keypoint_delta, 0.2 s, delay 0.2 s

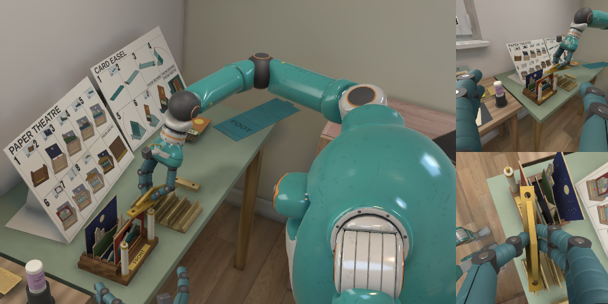R -112 848 1021, -28 93 -24, -77 -7 63, 3, tips 0 -10 145, 12 9 146, -12 10 147. L -86 739 641, -43 8 90, 90 4 42, 126, tips 0 75 145, 12 -74 147, -12 -74 147. Base. Camera 1790, 5 57 82, 100 -9 0

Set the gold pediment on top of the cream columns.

R469509450516499491518500477t500522488i500484492m500480490 L500500500 B500500500
